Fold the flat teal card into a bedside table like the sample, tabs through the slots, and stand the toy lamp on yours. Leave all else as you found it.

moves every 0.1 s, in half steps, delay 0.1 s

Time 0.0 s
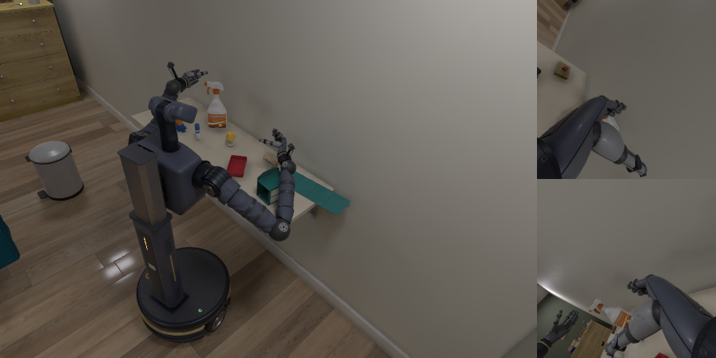C540 R519730605418483555556500583096t515488623i521606624m504606625r487607622l472604602e534769485 L427685681583489555549469419096t515512623i521394624m504394625r487393622l472396602e367754651

hold
E490501
E466505
E432510
E401515
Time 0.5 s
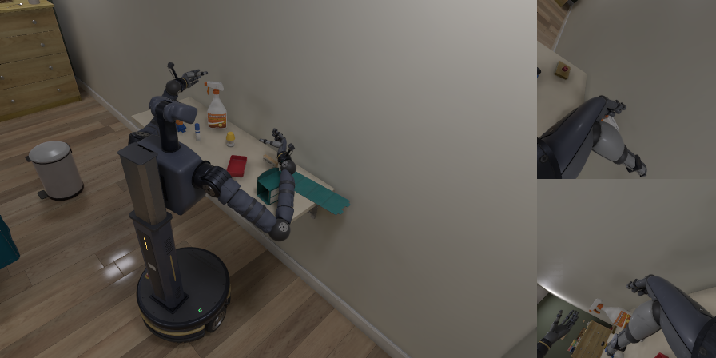C540 R519730605418483555556500583096t515488623i521606624m504606625r487607622l472604602e534769485 L427685681583489555549469419096t515512623i521394624m504394625r487393622l472396602e367754651

E381518
E378518
E393516
E423511
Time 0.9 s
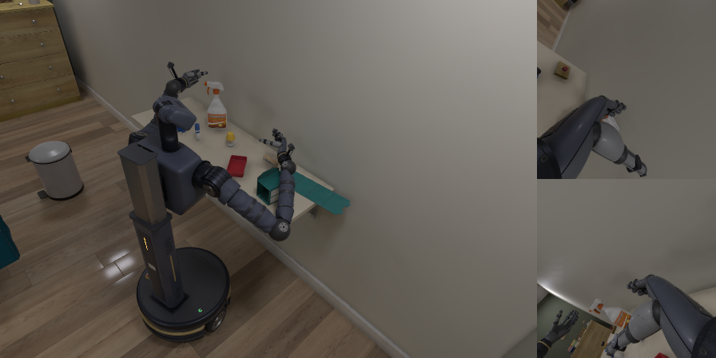C540 R519730605418483555556500583096t515488623i521606624m504606625r487607622l472604602e534769485 L427685681583489555549469419096t515512623i521394624m504394625r487393622l472396602e367754651

hold
hold
hold
hold
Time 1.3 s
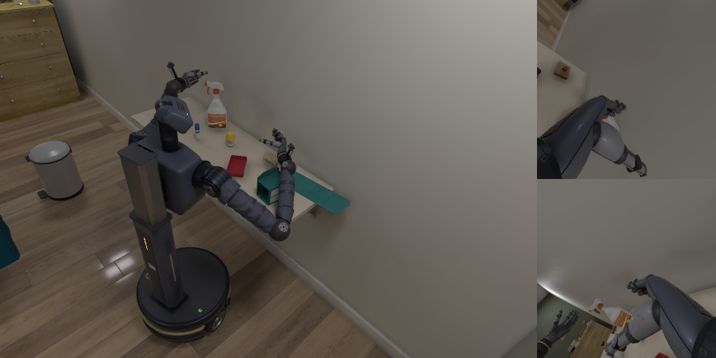C540 R519730605418483555556500583096t515488623i521606624m504606625r487607622l472604602e534769485 L427685681583489555549469419096t515512623i521394624m504394625r487393622l472396602e367754651

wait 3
R500498500 L500498500
R500492500e500492500 L500492500e500492500
R500482500e500482500 L500482500e500482500
R500474500e500474500 L498474499e498474499
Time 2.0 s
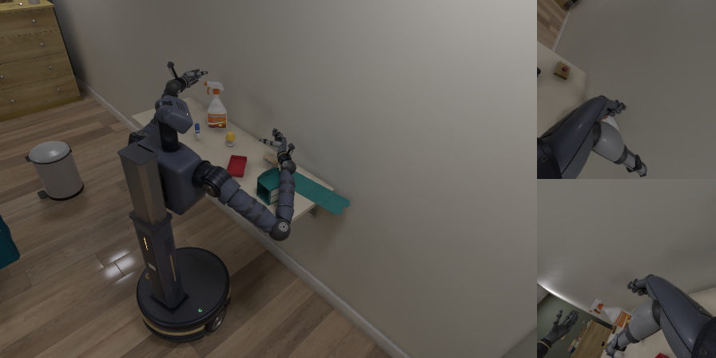C540 R520729605418483555556501583096t515488623i521606624m504606625r487607622l472604602e534768485 L427684681583489555549469419096t515512623i521394624m504394625r487393622l472396602e367753651

R498466499e500466500 L498466499e500466500
R498456499e502458501 L500458500e502458501
R500450500e504452500 L500450500e506452502
R500452500e502454501 L500452500e504454501
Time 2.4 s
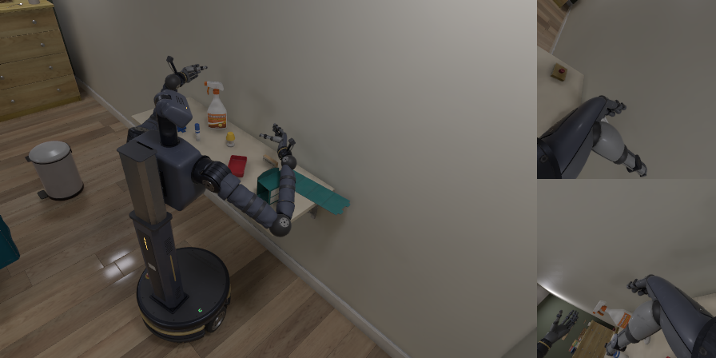C540 R519723605418483555556501583096t515488623i521606624m504606625r487607622l472604602e535761485 L427678681583489555549469419096t515512623i521394624m504394625r487393622l472396602e367745651

R500456500e500456500 L500456500e502456501
R500458500e500458500 L500458500e500458500
R500460500e500460500 L498460499e500460500
R500462500e498462499 L498462499e498462499
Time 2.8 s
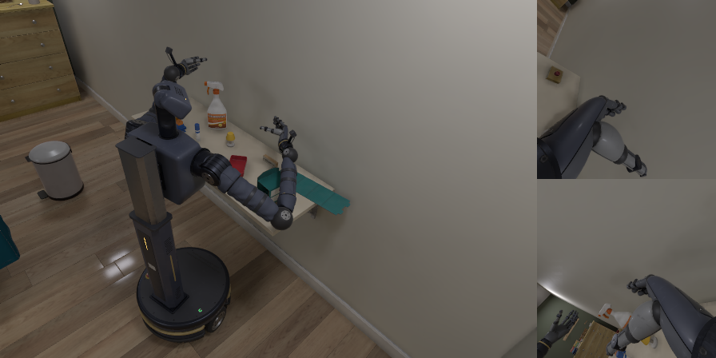C540 R520711605418483555556501583096t515488623i521606624m504606625r487607622l472604602e535751485 L427666681583489555549469419096t515512623i521394624m504394625r487393622l472396602e368735651

R500460500e498460499 L500460500e498460499
R500458500e500458500 L500458500e500458500
R498456499e500458500 L500456500e502456501
R498456499e500458500 L500456500e502456501
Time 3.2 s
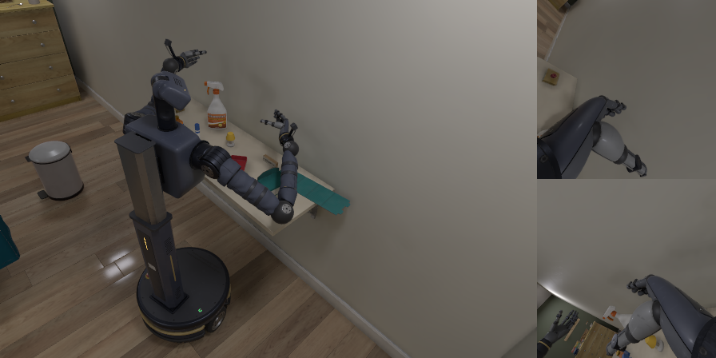C540 R520702605418483555556501583096t515488623i521606624m504606625r487607622l472604602e535742485 L427657681583489555549469419096t515512623i521394624m504394625r487393622l472396602e368726651

R500458500e500460500 L500460500e498458499
R500460500e500460500 L500460500e500460500
R500462500e500460500 L500460500e500460500
R500460500e500460500 L498460499e500460500
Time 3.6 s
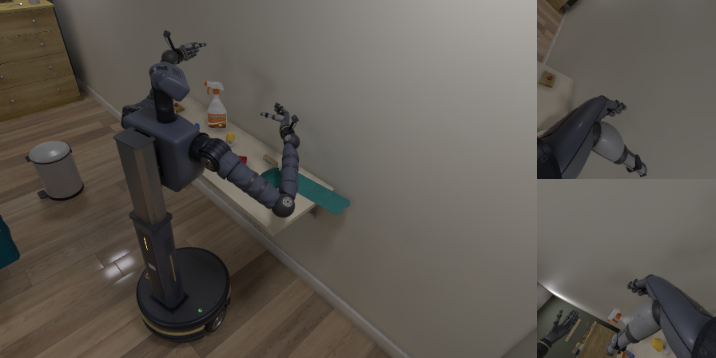C540 R519692605418483555556500583096t515488623i521606624m504606625r487607622l472604602e535733485 L427648681583489555549469419096t515512623i521394624m504394625r487393622l472396602e368717651

R500462500e498462499 L498462499e498462499
R500458500e500460500 L500460500e500460500
R500460500e500460500 L500460500e500460500
R500460500e500460500 L500458500e500460500
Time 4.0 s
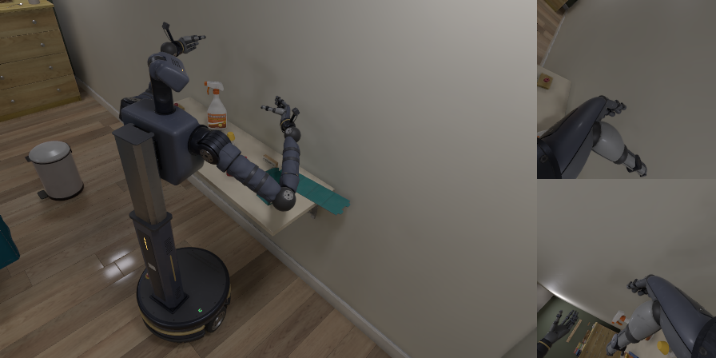C540 R519684605418483555556501583096t515488623i521606624m504606625r487607622l472604602e535724485 L427639681583489555549469419096t515512623i521394624m504394625r487393622l472396602e367708651

R500460500e498460499 L500460500e500460500
R499458497e500458500 L500458500e500458500
R498460499e501460498 L499460497e500460500
R500462500e500462500 L498462499e500462500
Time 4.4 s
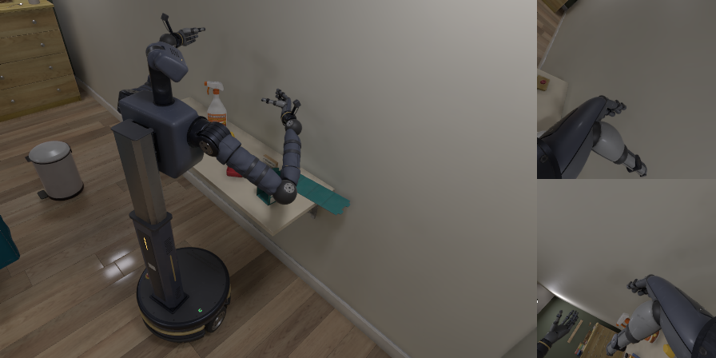C540 R519675605418483555556501583096t515488623i521606624m504606625r487607622l472604602e535715485 L427630681583489555549469419096t515512623i521394624m504394625r487393622l472396602e368699651

R500468500e496466500 L500468500e496468499
R500478500e494474500 L500478500e493476495
R500488500 L500488500e494486498
hold
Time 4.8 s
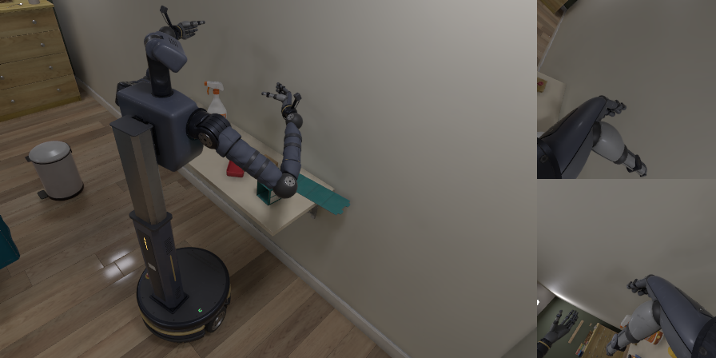C540 R519668605418483555556500583096t515488623i521606624m504606625r487607622l472604602e534707485 L427623681583489555549469419096t515512623i521394624m504394625r487393622l472396602e367692651

R500498500
hold
hold
hold
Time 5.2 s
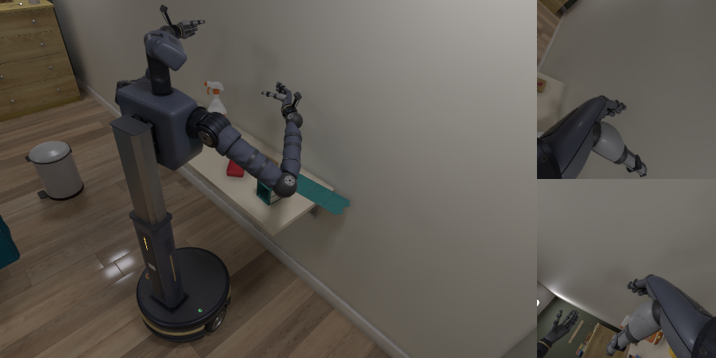C540 R519667605418483555556501583096t515488623i521606624m504606625r487607622l472604602e534707485 L427623681583489555549469419096t515512623i521394624m504394625r487393622l472396602e367691651

B500500499
B499500495
B497500488
B496500481
B494500474
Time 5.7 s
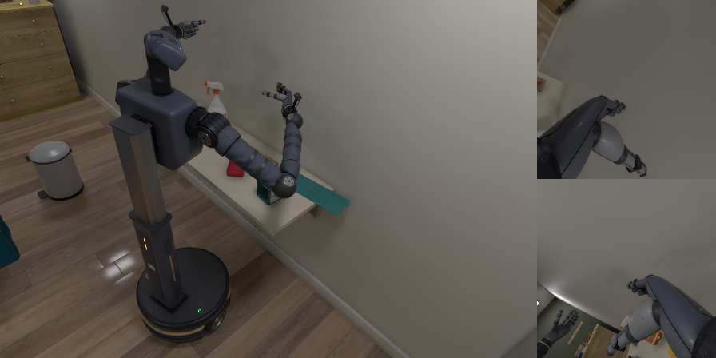C540 R520667604419483556557501582096t515488623i521606624m504606625r487607622l472604602e533707483 L428623681583489554549469418096t515512623i521394624m504394625r487393622l472396602e368691651

R501498496 L501498496 B493500468
R501498496 B491500461
L501498498 B490500455
B489501450
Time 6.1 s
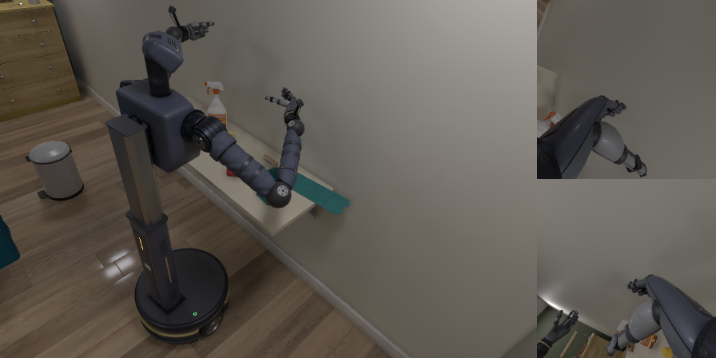C540 R525667590425483564565501576096t515488623i521606624m504606625r487607622l472604602e527707468 L442623676589489545540469414096t515512623i521394624m504394625r487393622l472396602e379691652

L500498498 B488501445
R500500498 B486501440
L500500498 B485501436
B485501431
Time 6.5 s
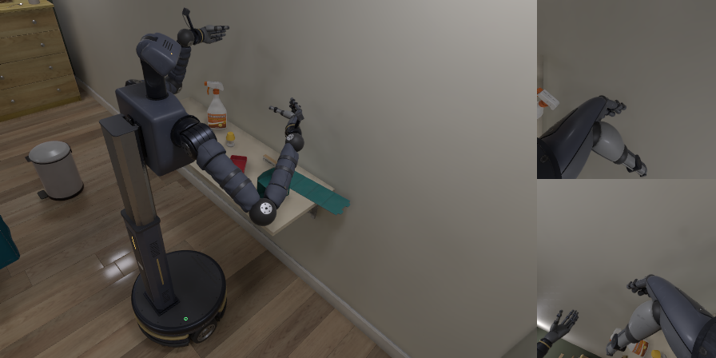C540 R531667565437483576577501564096t515488623i521606624m504606625r487607622l472604602e512707445 L464623664595489530525469408096t515512623i521394624m504394625r487393622l472396602e397691651

R498498498 B484501428
B483501425
L500498498 B482501422
R498498498 B482501419
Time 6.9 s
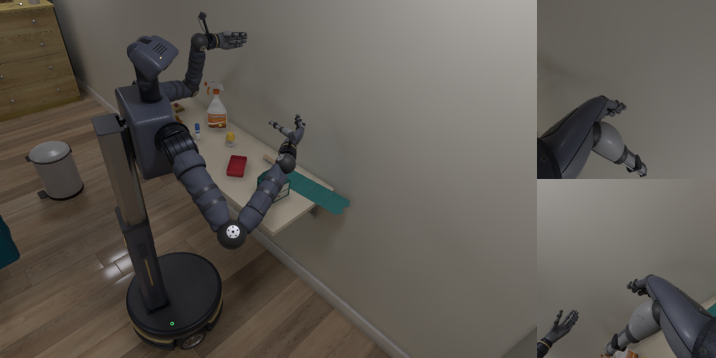C540 R532667531455483588589501546096t515488623i521606624m504606625r487607622l472604602e487707419 L488623643599489508504469405096t515512623i521394624m504394625r487393622l472396602e420691645

B482502418
B481502417
B481502418
B481502418
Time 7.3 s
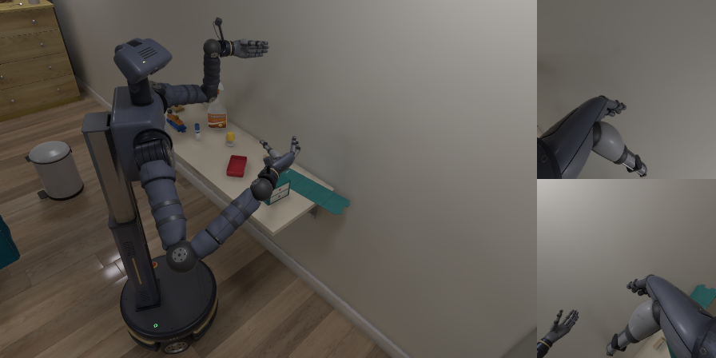C540 R526667498476483595597501525096t515488623i521606624m504606625r487607622l472604602e452707397 L507623617598489486483469406096t515512623i521394624m504394625r487393622l472396602e445691632

B482502418
B482502420
B482502422
B483502425
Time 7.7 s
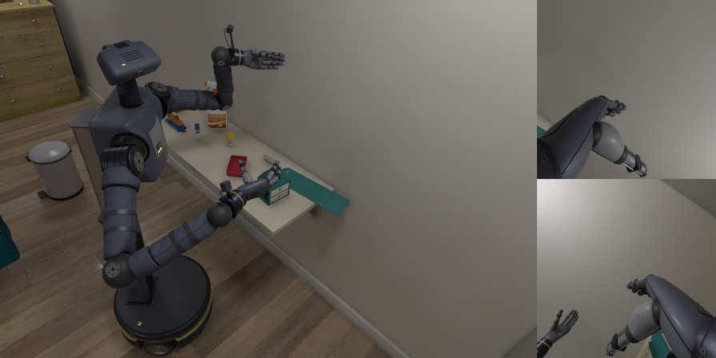C540 R507667459504483598600501496096t515488623i521606624m504606625r487607622l472604602e413707384 L522623578590489459457469415096t515512623i521394624m504394625r487393622l472396602e465691613

B484502428
B484501431
R500500503 B485501435
B487501438
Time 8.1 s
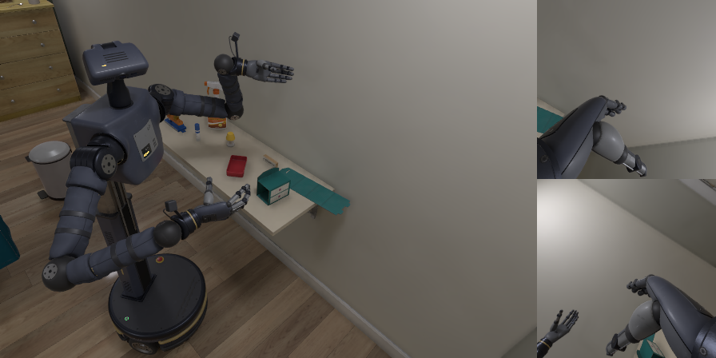C540 R484667433526483595597501474096t515488623i521606624m504606625r487607622l472604602e375707381 L526623546579489439439469427096t515512623i521394624m504394625r487393622l472396602e478691593

L500500503 B488501443
B488501448
B489501454
R501498503 L500500504 B491501460
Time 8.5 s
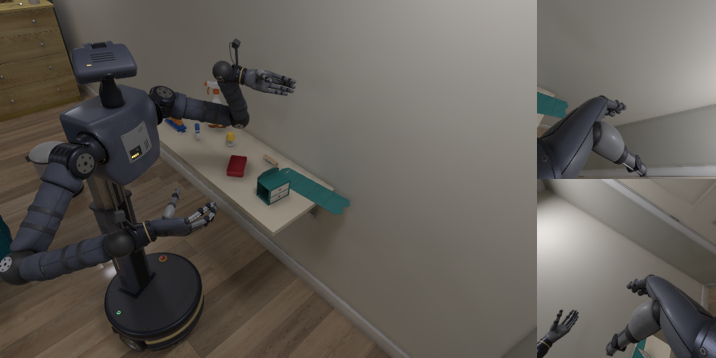C540 R463667417542483589590501457096t515488623i521606624m504606625r487607622l472604602e347707385 L524623520567489426427469439096t515512623i521394624m504394625r487393622l472396602e485691575

B493501466
R504500502 B494501472
B496501479
B497501486
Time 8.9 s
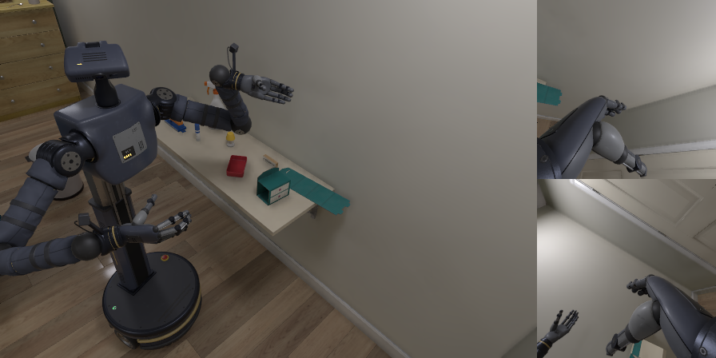C540 R450667410551483584586500449096t515488623i521606624m504606625r487607622l472604602e330707389 L521623507559489420421469446096t515512623i521394624m504394625r487393622l472396602e488691564

R504500502 L501500503 B498501492
L500500504
hold
hold
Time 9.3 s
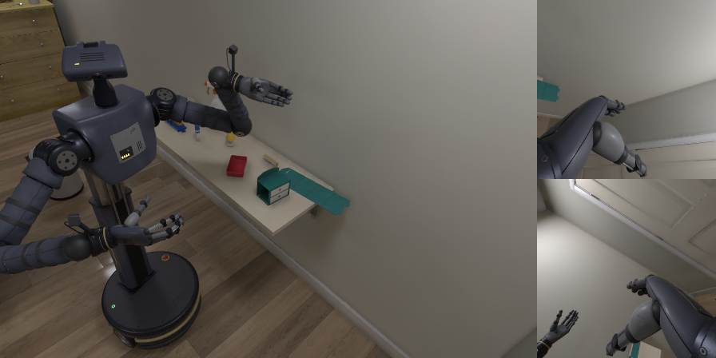C540 R445667408554483583584500446096t515488623i521606624m504606625r487607622l472604602e326707391 L520623502556489418420469449096t515512623i521394624m504394625r487393622l472396602e488691562

R500500500
hold
hold
hold
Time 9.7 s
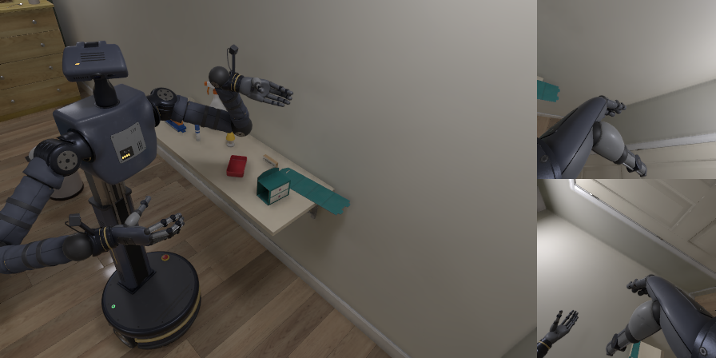C540 R446667408554483583584501446096t515488623i521606624m504606625r487607622l472604602e326707391 L520623502556489418420469449096t515512623i521394624m504394625r487393622l472396602e488691562

hold
B501500500
B505500500
B512500499
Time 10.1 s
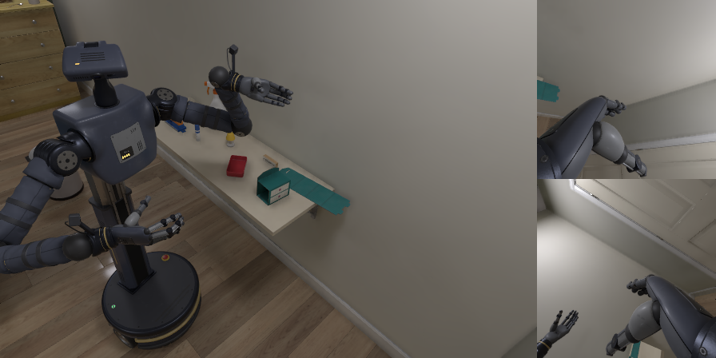C540 R446667408554483583584500446096t515488623i521606624m504606625r487607622l472604602e326707391 L520623502556489418420469449096t515512623i521394624m504394625r487393622l472396602e488691562

B521500496
B531500492
B539499490
B546499489
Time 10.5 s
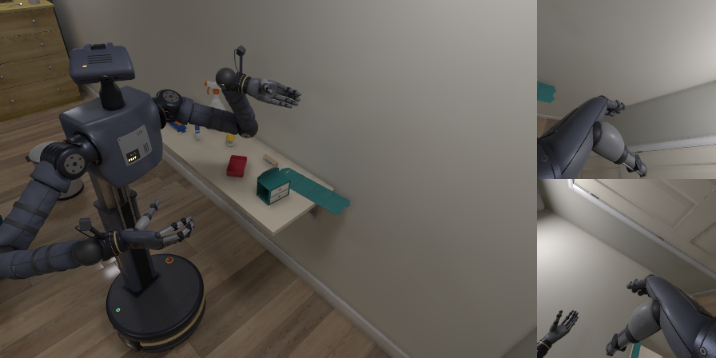C540 R455667403553483583584500446096t515488623i521606624m504606625r487607622l472604602e334707386 L529622498557488418420469449096t515512623i521394624m504394625r487393622l472396602e496691558

B553499490
B558498490
B562498490
B566498492
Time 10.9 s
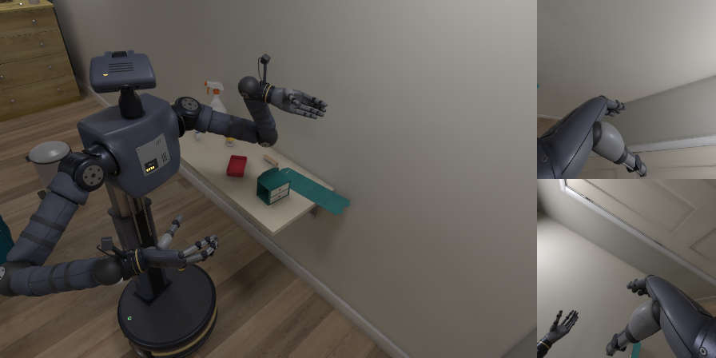C540 R473667389555483582583500444096t515488623i521606624m504606625r487607622l472604602e351707375 L549623481555488417419469451096t515512623i521394624m504394625r487393622l472396602e516691544

B568498494
B568498494
B568498496
B567499496
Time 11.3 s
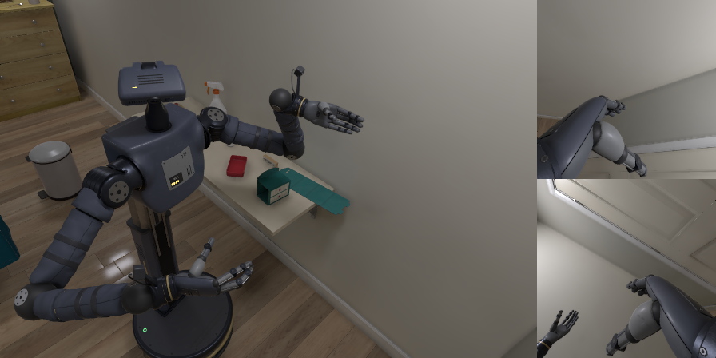C540 R497667371557483580582501442096t515488623i521606624m504606625r487607622l472604602e373707360 L575623462553489416418469452096t515512623i521394624m504394625r487393622l472396602e542691525

B563499497
B559499497
B554499497
B548499498
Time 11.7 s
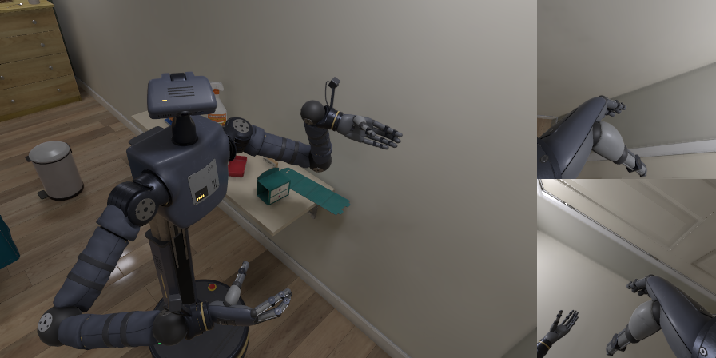C540 R516667356558483580581501441096t515488623i521606624m504606625r487607622l472604602e395707345 L595623446552489415417469453096t515512623i521394624m504394625r487393622l472396602e566691507

B540499498
B533499499
B524499500
B515499501
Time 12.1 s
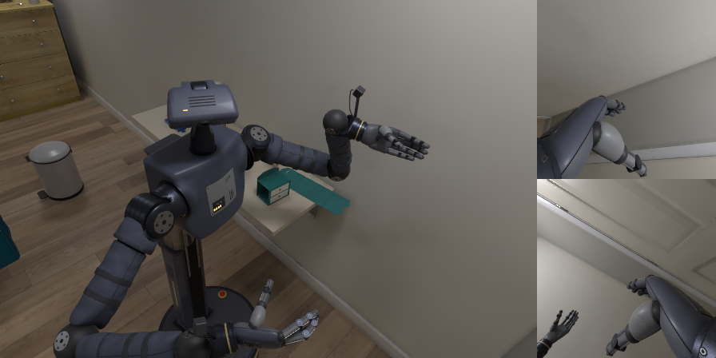C540 R531667344559483579580501440096t515488623i521606624m504606625r487607622l472604602e409707336 L612623433551489415416469454096t515512623i521394624m504394625r487393622l472396602e582691496

B507499502
B501499504
B499499508
B500499515
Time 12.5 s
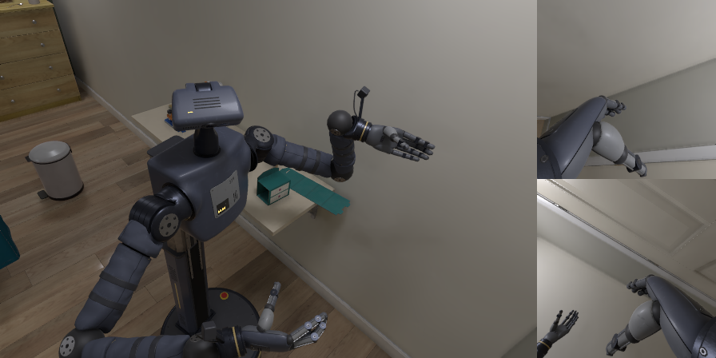C540 R534667343558483579581501441096t515488623i521606624m504606625r487607622l472604602e413707333 L614623433552489415417469454096t515512623i521394624m504394625r487393622l472396602e585691494

B500499523
L506502500 B500499531
R504500501 B500499537
R500498504 B500499544
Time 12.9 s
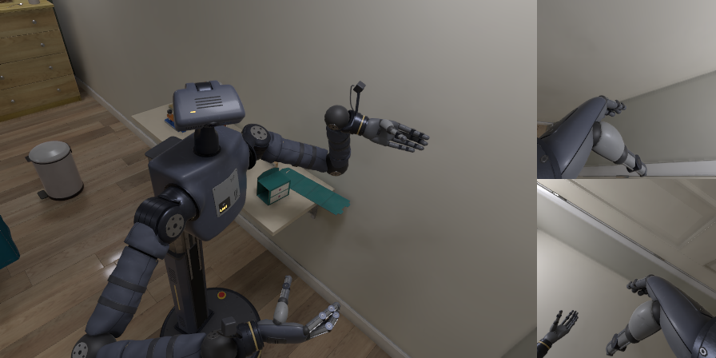C540 R543667350552483584585501448096t515488623i521606624m504606625r487607622l472604602e422707330 L615623446558489420421469447096t515512623i521394624m504394625r487393622l472396602e582691503

B500499550
L498500504 B500499555
R502500501 B500499561
B501499566
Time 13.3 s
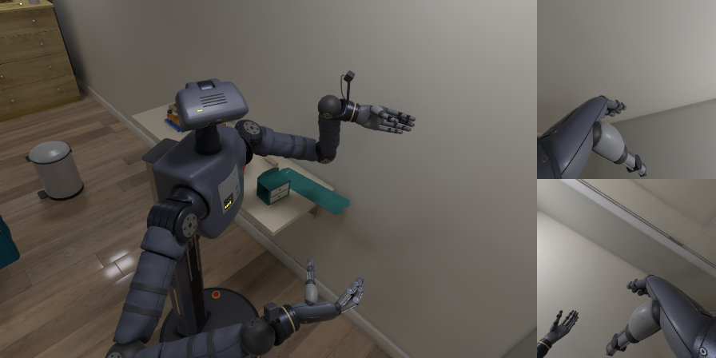C540 R559667365538483591592500462096t515488623i521606624m504606625r487607622l472604602e441707326 L614623471570489430430469435096t515512623i521394624m504394625r487393622l472396602e574691521

B501499570
R500500503 B500499574
L497498503 B500499577
B501499578
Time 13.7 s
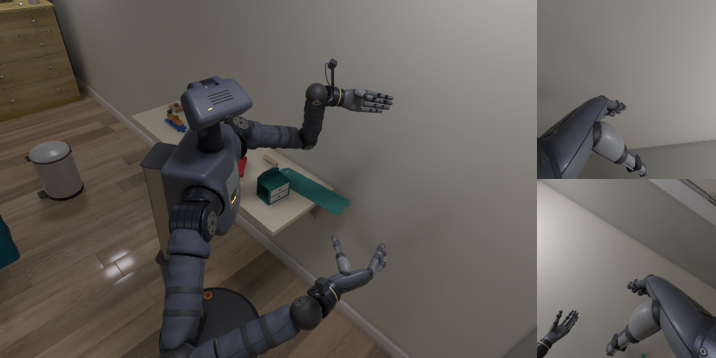C540 R577667389517483597599501483096t515488623i521606624m504606625r487607622l472604602e469707325 L607623505584489447446469421096t515512623i521394624m504394625r487393622l472396602e557691544

B501499580
B501499582
B501499583
B501499583
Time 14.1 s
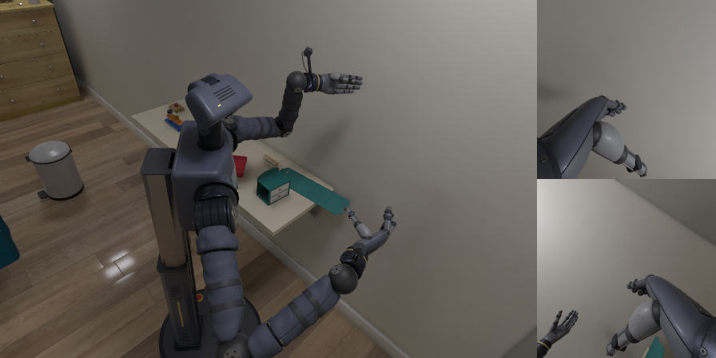C540 R590667420492483598600501508096t515488623i521606624m504606625r487607622l472604602e501707331 L591623540595489469467469411096t515512623i521394624m504394625r487393622l472396602e532691565

B501499582
B501499580
B501499578
L499500498 B501499575
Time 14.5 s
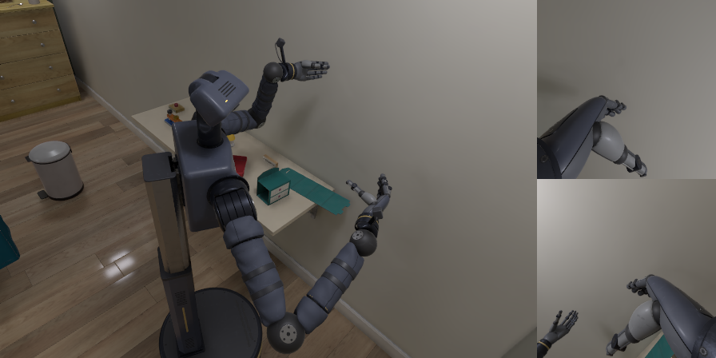C540 R594667453468483593595501533096t515488623i521606624m504606625r487607622l472604602e531707346 L565623570599489494491469405096t515512623i521394624m504394625r487393622l472396602e503691580

B501499572
B501499568
B501499564
B501499559
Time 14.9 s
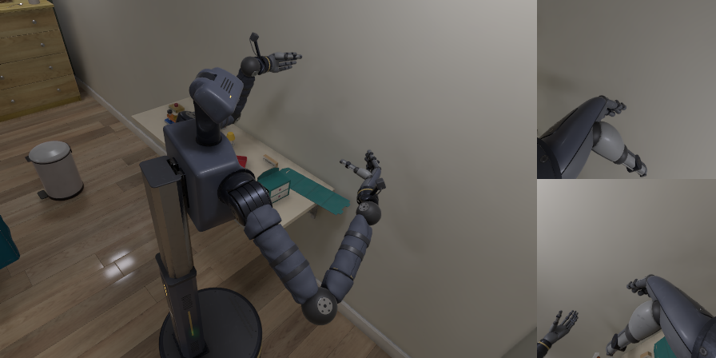C540 R592667483448483584585501552096t515488623i521606624m504606625r487607622l472604602e554707364 L538623590598489516511469405096t515512623i521394624m504394625r487393622l472396602e474691586

B501498553
L502500498 B501498547
B501498541
R502500496 B501498535
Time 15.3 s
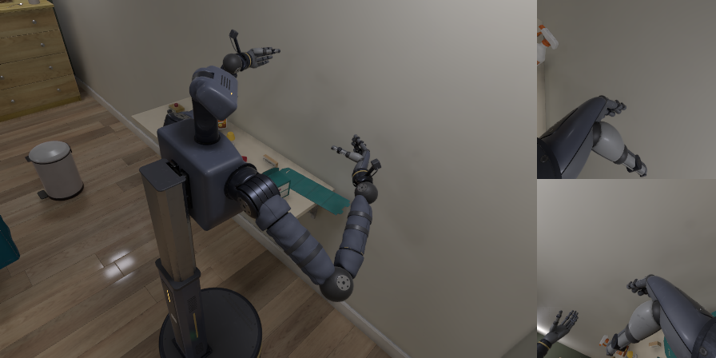C540 R586667503436483575576500565096t515488623i521606624m504606625r487607622l472604602e568707381 L516623601594489531526469408096t515512623i521394624m504394625r487393622l472396602e452691587

B501498528
B501498521
L502498498 B501498514
R500500498 B501498507
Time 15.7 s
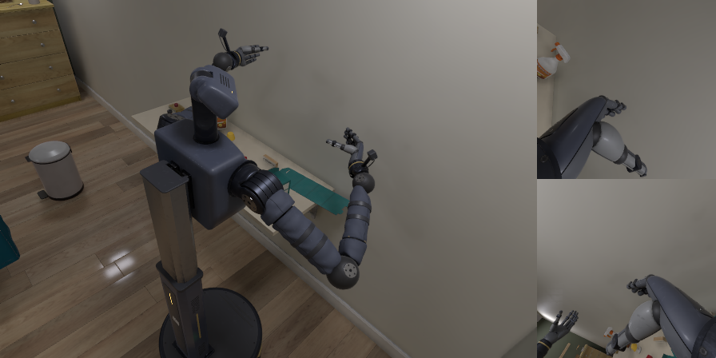C540 R582667512430483570571500571096t515488623i521606624m504606625r487607622l472604602e574707391 L505623604592489538533469411096t515512623i521394624m504394625r487393622l472396602e441691586

L502500498
L502500498
hold
hold
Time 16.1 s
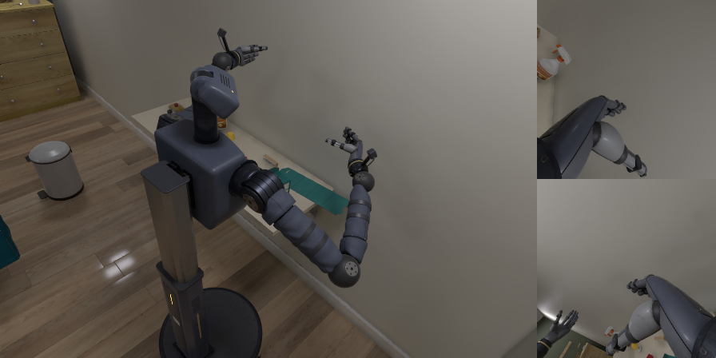C540 R582667514430483569570501571096t515488623i521606624m504606625r487607622l472604602e575707393 L504623605591489539534469411096t515512623i521394624m504394625r487393622l472396602e439691586

B500500500
E511501
E536502
E570504
E602506
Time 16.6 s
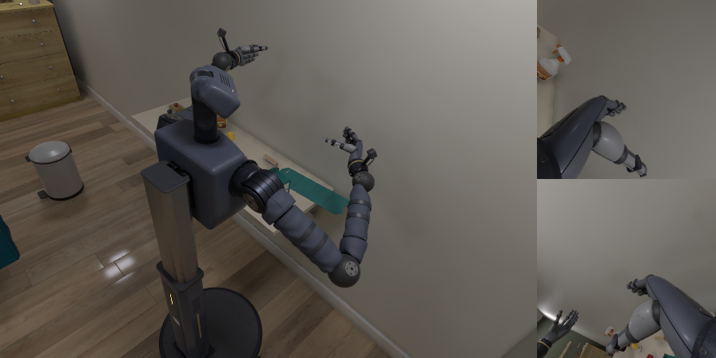C540 R582667514430483569570501571096t515488623i521606624m504606625r487607622l472604602e575707393 L504623605591489539534469411096t515512623i521394624m504394625r487393622l472396602e439691586

E623508
E629508
E619507
E594506
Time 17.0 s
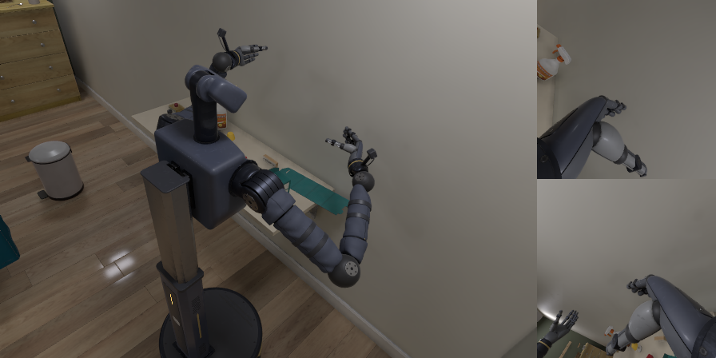C540 R582667514430483569570501571096t515488623i521606624m504606625r487607622l472604602e575707393 L504623605591489539534469411096t515512623i521394624m504394625r487393622l472396602e439691586

E559504
hold
hold
hold
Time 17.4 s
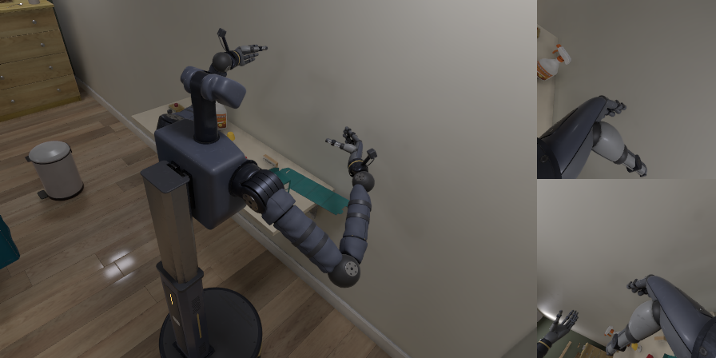C540 R582667514430483569570501571096t515488623i521606624m504606625r487607622l472604602e575707393 L504623605591489539534469411096t515512623i521394624m504394625r487393622l472396602e439691586

hold
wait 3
Rt515509502i501506498m500502500
Rt545536498i502518491m500514497r499507498l499501499
Rt558565481i504527484m500523494r498516493l497504498
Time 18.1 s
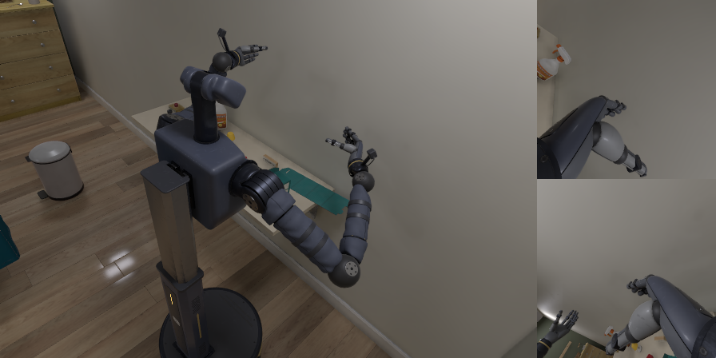C540 R582667514430483569570501571096t519490624i521607624m504607625r487607622l472604602e575707393 L504623605591489539534469411096t515512623i521394624m504394625r487393622l472396602e439691586

Rt539584461i504529477m500534485r496530483l493511492
Rt500579454i503518484m501528484l490519483
Rt479551470i502508492m501520485r497519485l492515485
Rt481522488i501504495r499508492l495510488
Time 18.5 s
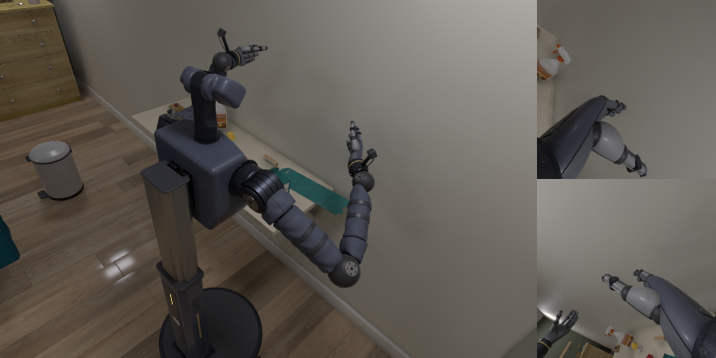C540 R582667514430483569570501571046t578580587i526639602m504643611r484636607l465615594e575707393 L504623605591489539534469411096t515512623i521394624m504394625r487393622l472396602e439691586

Rt491504500i501499501m500497502
Rt494494509i501489510m500453523r501479515l498500500
Rt490487515i502481516m500404505r504425517l505460520
Rt482482515i502477516m501402457r507399480l514422504
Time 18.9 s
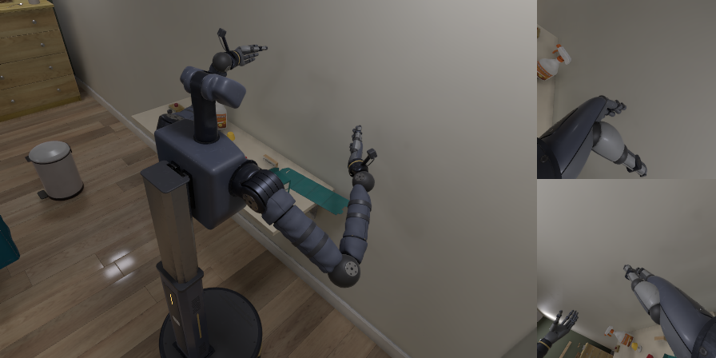C540 R582667514430483569570501571022t557600579i527638603m505636616r483638604l460622586e575707393 L504623605591489539534469411096t515512623i521394624m504394625r487393622l472396602e439691586

Rt479486510m501444439r506427443l516424466
Rt485490504i501491505r503472449l504459450
Rt494496500i500493503l505492470
Rt498497501m500500496r500500494l504501492
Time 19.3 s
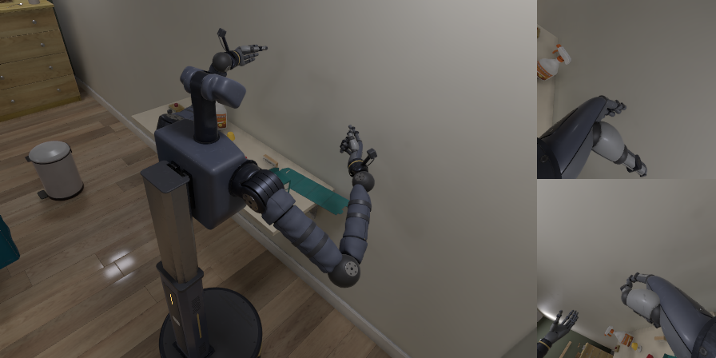C540 R582667514430483569570501571000t534582595i529615619m505540568r490537567l475536566e575707393 L504623605591489539534469411096t515512623i521394624m504394625r487393622l472396602e439691586

Rt500498500r500501495l502501496
Ri500499501 Li499500500m500505500r500501500
Rt500499500l500500498 Li497500500m500529496r500518501l500505503
Rl500501499 Li496500500m501553477r501547490l503533506
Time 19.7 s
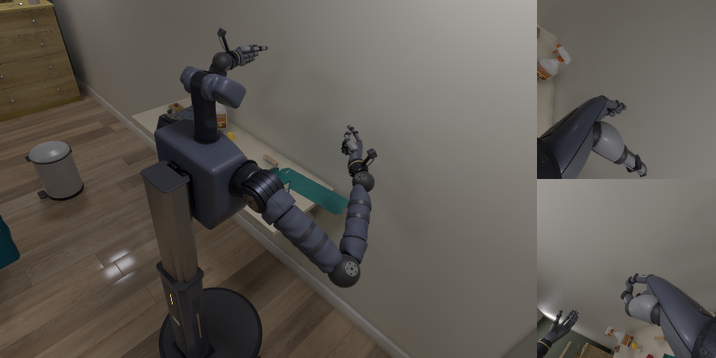C540 R582667514430483569570501571000t533579594i529610621m505540564r490537559l478537555e575707393 L504623605591489539534469411096t515512623i521394624m504395625r487393622l472396602e439691586

Li496500500m502551460r502561461l507560489
Li497500500m502529457r502542450l507555459
Lm501509473r501515460l502527455
Lm500501490r501502482l501504474
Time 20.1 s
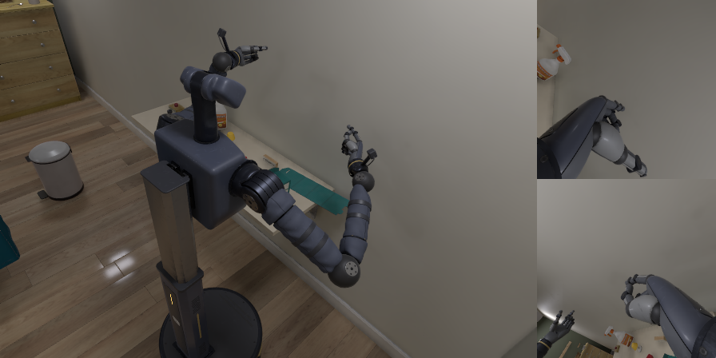C540 R582667514430483569570501571000t533578595i529610622m505540564r490537559l478538554e575707393 L504623605591489539534469411072t515512623i516395624m506455586r489458585l478458589e439691586

Lm500500497l500499491
R500502500500500504500 L500504500t500497501i500503501r500500498l501499496
R506524506497500532500 L504528500505504509500t500489501i500511501
R511550512496500560500 L510556501508508518500t500489501i500512501r500500499
